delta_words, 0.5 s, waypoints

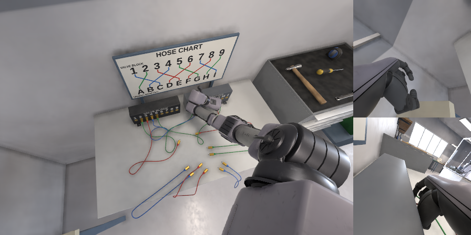R 265 854 544, 25 95 21, 96 -23 -14, 0, tips 13 36 107, 21 54 110, 5 45 63, -12 43 56, -28 40 51. L -372 600 -200, -49 86 12, 63 44 -64, 12, tips 16 -28 108, 23 -66 109, 5 -43 74, -11 -40 66, -27 -38 59. Base. Head -58 62. Camera 895, 0 88 47, 100 0 0

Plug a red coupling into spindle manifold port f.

R left 8 up 4 away 17 tipaway 0 open 1t506519490i498482485m500500500r500500500l500500500 L left 1 away 2 tipaway 0 close 1t500500500i501500500m500500500r500500500l500500500 B500500500 E500500
